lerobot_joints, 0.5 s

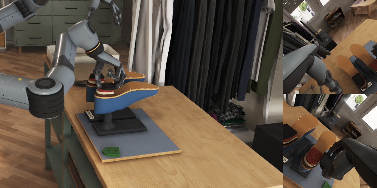R joints 72 51 -55 118 56 -88 68, 572 -28 220, 0 0 -100, 99 16 0, 47, tips 17 15 124, 26 78 125, 6 77 125, -13 42 58. L joints 87 68 -44 108 79 -98 56, 579 170 403, 0 0 -100, -100 0 0, 96, tips 17 13 122, 29 -106 123, 6 -107 125, -18 -107 121. Torso joints 570. Camera 288 -1422 729, 26 90 -36, 96 -26 7
{"right_j1.pos": 72.3, "right_j2.pos": 50.5, "right_j3.pos": -55.0, "right_j4.pos": 117.7, "right_j5.pos": 56.3, "right_j6.pos": -88.4, "right_j7.pos": 67.8, "right_grip.pos": 49, "right_thumb_x.pos": 17.1, "right_thumb_y.pos": 14.6, "right_thumb_z.pos": 123.6, "right_index_x.pos": 26.4, "right_index_y.pos": 78.0, "right_index_z.pos": 124.6, "right_middle_x.pos": 5.6, "right_middle_y.pos": 77.4, "right_middle_z.pos": 124.7, "right_ring_x.pos": -13.5, "right_ring_y.pos": 42.2, "right_ring_z.pos": 58.3, "left_j1.pos": 86.7, "left_j2.pos": 68.4, "left_j3.pos": -43.8, "left_j4.pos": 108.1, "left_j5.pos": 79.2, "left_j6.pos": -98.0, "left_j7.pos": 56.1, "left_grip.pos": 100, "left_thumb_x.pos": 16.9, "left_thumb_y.pos": 12.7, "left_thumb_z.pos": 122.0, "left_index_x.pos": 29.1, "left_index_y.pos": -106.0, "left_index_z.pos": 123.5, "left_middle_x.pos": 5.6, "left_middle_y.pos": -106.9, "left_middle_z.pos": 124.6, "left_ring_x.pos": -18.0, "left_ring_y.pos": -107.0, "left_ring_z.pos": 121.0, "t1.pos": 570.3}

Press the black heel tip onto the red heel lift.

{"right_j1.pos": 74.6, "right_j2.pos": 45.0, "right_j3.pos": -57.3, "right_j4.pos": 114.5, "right_j5.pos": 54.4, "right_j6.pos": -89.5, "right_j7.pos": 70.1, "right_grip.pos": 33, "right_thumb_x.pos": 18.0, "right_thumb_y.pos": 21.6, "right_thumb_z.pos": 123.6, "right_index_x.pos": 26.4, "right_index_y.pos": 75.2, "right_index_z.pos": 124.1, "right_middle_x.pos": 5.6, "right_middle_y.pos": 74.5, "right_middle_z.pos": 124.0, "right_ring_x.pos": -13.2, "right_ring_y.pos": 41.4, "right_ring_z.pos": 58.9, "left_j1.pos": 86.7, "left_j2.pos": 68.4, "left_j3.pos": -43.8, "left_j4.pos": 108.1, "left_j5.pos": 79.2, "left_j6.pos": -98.0, "left_j7.pos": 56.1, "left_grip.pos": 100, "left_thumb_x.pos": 16.9, "left_thumb_y.pos": 12.7, "left_thumb_z.pos": 122.0, "left_index_x.pos": 29.1, "left_index_y.pos": -106.0, "left_index_z.pos": 123.5, "left_middle_x.pos": 5.6, "left_middle_y.pos": -106.9, "left_middle_z.pos": 124.6, "left_ring_x.pos": -18.0, "left_ring_y.pos": -107.0, "left_ring_z.pos": 121.0, "t1.pos": 570.3}
